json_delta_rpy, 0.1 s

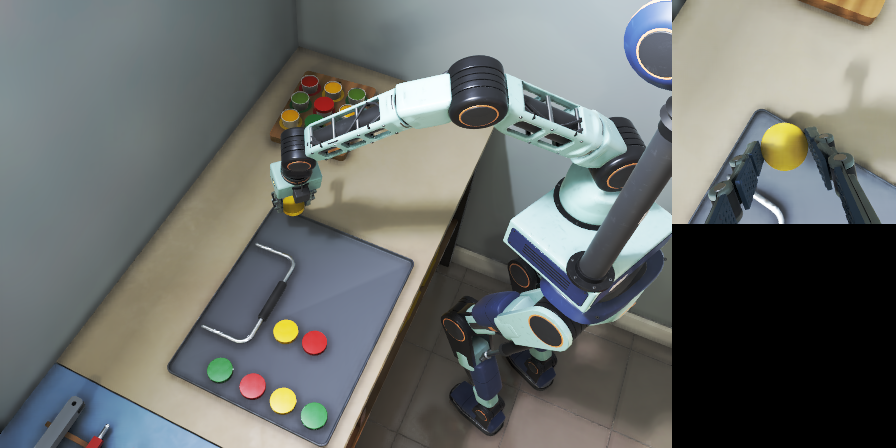R 478 439 877, 28 -10 -95, -32 -95 0, 52. Base. Camera -281 912 2072, 45 -35 -82, -62 -79 0

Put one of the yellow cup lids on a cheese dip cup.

{"arm": {"position": {"x": 19.5, "y": -13.0, "z": 0.1}, "rotation": {"roll": -0.1, "pitch": -0.2, "yaw": 0.4}, "grip": 0.36}}
